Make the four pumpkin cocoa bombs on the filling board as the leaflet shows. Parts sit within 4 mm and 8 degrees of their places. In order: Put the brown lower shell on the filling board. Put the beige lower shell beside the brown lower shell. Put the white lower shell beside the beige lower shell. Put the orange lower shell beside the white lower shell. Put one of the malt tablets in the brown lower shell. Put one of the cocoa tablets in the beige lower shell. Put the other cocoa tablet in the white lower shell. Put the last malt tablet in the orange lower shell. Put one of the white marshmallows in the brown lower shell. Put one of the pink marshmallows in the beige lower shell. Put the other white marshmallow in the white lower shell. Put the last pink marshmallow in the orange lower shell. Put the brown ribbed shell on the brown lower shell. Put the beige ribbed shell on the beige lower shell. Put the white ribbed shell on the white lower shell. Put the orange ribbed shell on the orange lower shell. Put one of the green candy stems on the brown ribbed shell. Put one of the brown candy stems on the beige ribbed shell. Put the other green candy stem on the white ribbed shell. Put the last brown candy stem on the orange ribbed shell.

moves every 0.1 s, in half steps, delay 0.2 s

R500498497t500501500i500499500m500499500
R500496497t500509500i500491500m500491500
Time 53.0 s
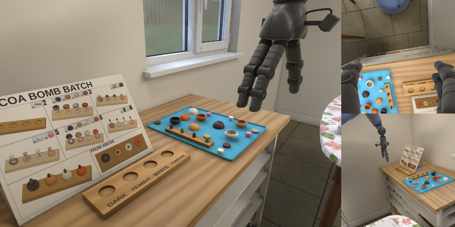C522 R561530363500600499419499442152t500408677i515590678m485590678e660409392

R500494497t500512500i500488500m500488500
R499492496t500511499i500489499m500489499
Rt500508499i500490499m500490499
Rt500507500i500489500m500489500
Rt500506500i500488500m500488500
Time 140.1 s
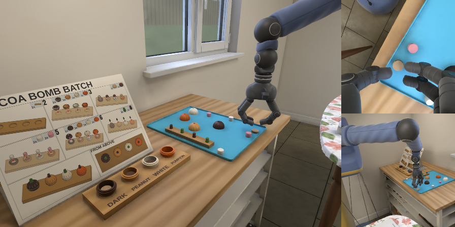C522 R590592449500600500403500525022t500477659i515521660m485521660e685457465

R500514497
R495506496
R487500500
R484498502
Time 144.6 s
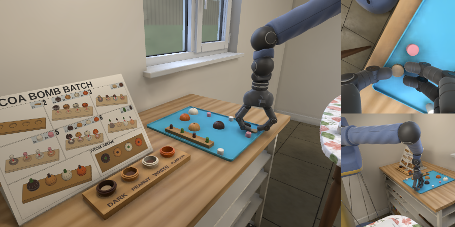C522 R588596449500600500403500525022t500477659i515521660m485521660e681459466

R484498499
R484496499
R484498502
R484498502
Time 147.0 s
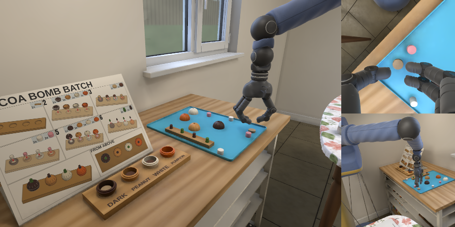C522 R587587450500600500400500499026t500475659i515523660m485524660e683454466

hold
R500510497
R500522497
R500532497
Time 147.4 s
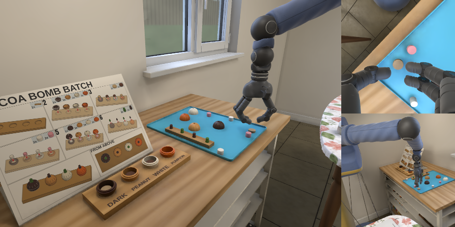C522 R588588450500600500400500499026t500475659i515523660m485524660e683454466

R500532497
R499526498
R498516497
R499506496
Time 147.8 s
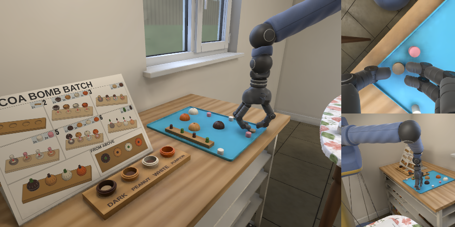C522 R588595450500600500400500499026t500475659i515523660m485524660e681459466

hold
hold
Rt500505500i500496500m500496500
Rt500506500i500495500m500495500
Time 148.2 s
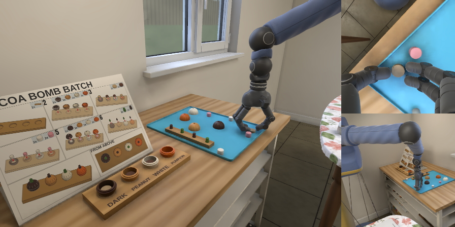C522 R588596449500600500400500499026t500475659i515523660m485524660e681459466

Ri500495500
Rt500504500i500495500m500495500
R500498497i500495500m500495500
Rt500498500i500499500m500499500
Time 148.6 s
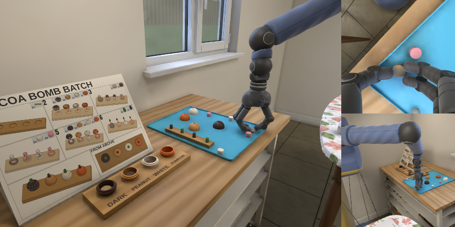C522 R588596450500600500400500499017t500480659i515519660m485519660e681459466

Rt500499499i500499499
Rm500500499
Rt500502499i500498499m500498499
hold
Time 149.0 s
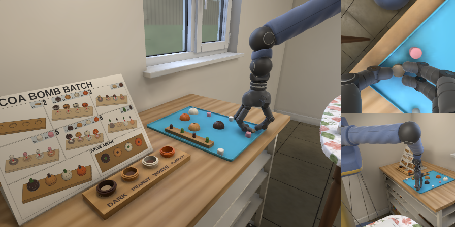C522 R588596450500600500400500499017t500479659i515517660m485518660e681459466

hold
R498478497
R492458493
R475436484e488464501
R458426475e462456504
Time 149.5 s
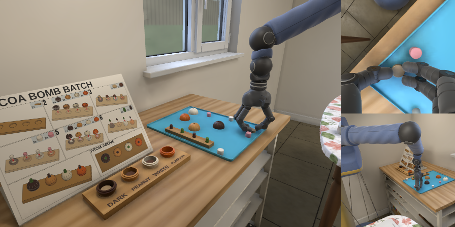C522 R587592449499600500400499499016t500479659i515517660m485518660e682457466

R432432464e436466506
R414450455e415478508
R407468448e398490506
R402476449e396492503
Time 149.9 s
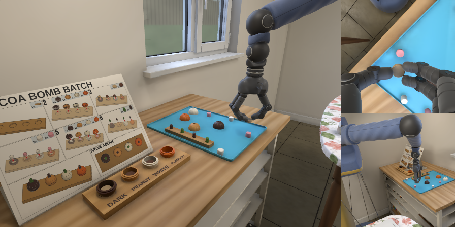C522 R576580443500600500400500499016t500479659i515517660m485518660e669450467

R403490446e396502500
R404492445e398506496
R403494446e393508489
R401498445e392510485
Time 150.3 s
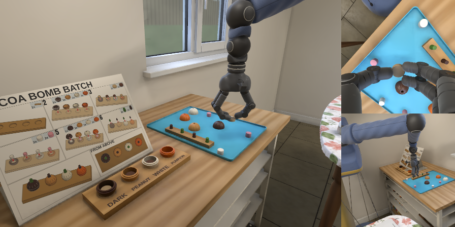C522 R553576431500600500400500499016t500479659i515517660m485518660e645448467

R401498445501500502500e398510483
R403498446e403510479
R403498446e401512473
R403500446e404512471
